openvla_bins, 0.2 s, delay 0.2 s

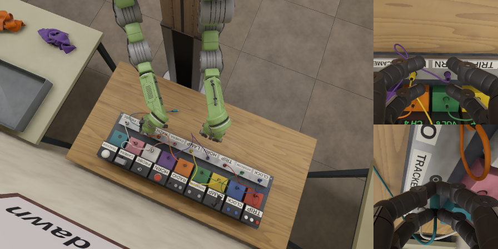R -232 19 1174, -42 20 88, -6 97 -25, 0, tips 18 -4 145, 18 5 146, -18 8 145, -18 -10 146. L 119 48 1045, 0 25 97, 91 39 -10, 24, tips 18 20 147, 18 -20 147, -18 -20 147, -18 20 147. Base. Camera 1237, 0 -25 -97

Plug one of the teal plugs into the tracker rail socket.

128 131 135 128 128 128 0 128 128 128 128 128 128 128 128 128 128 128 128 128 128 128 128 128 128 49 128 128 128 128 128 128 128 128 128 128 128 128 128 128 128
